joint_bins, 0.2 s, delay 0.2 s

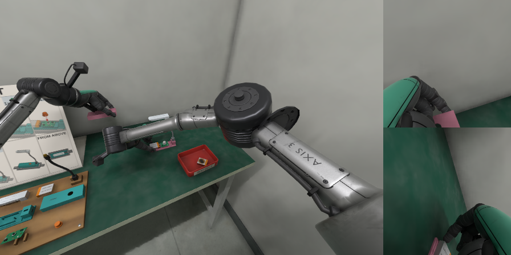R joints 104 -1 -118 71 -129 79 -116, 622 -10 19, 13 -59 -80, 99 15 5, 19, tips 15 23 124, 15 70 126, 7 44 73, -10 41 65, -21 39 58. L joints 70 26 -36 71 53 -63 44, 721 120 144, 9 -58 -81, -99 -14 -1, 20, tips 15 -22 124, 15 -69 126, 6 -45 62, -10 -44 56, -22 -42 51. Torso joints 204. Base. Camera 165 -26 446, 76 -26 -60, -29 -96 5

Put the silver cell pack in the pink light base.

129 130 128 133 128 129 130 50 128 128 128 128 128 128 127 128 129 128 128 129 128 128 128 128 128 128 128 128 128 128 14 128 128 128 128 128 128 128 128 128 128 128 128 128 128 128 128 128 128 128
